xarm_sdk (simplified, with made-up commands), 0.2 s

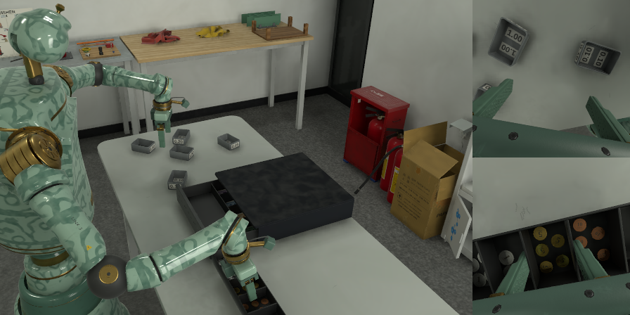R 540 -384 820, 20 3 -98, 16 -99 0, 62. L 417 352 900, -1 0 -100, -29 -96 0, 110. Base. Camera 308 -1192 1713, 21 83 -51, 97 -25 0
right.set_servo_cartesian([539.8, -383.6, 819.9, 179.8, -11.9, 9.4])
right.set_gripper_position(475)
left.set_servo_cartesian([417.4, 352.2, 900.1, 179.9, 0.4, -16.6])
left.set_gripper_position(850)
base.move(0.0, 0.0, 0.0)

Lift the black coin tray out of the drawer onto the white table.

right.set_servo_cartesian([539.6, -381.4, 792.2, 179.9, -12.2, 9.3])
right.set_gripper_position(399)
left.set_servo_cartesian([417.2, 352.5, 900.1, 179.9, 0.4, -16.6])
base.move(0.2, 0.0, 0.0)
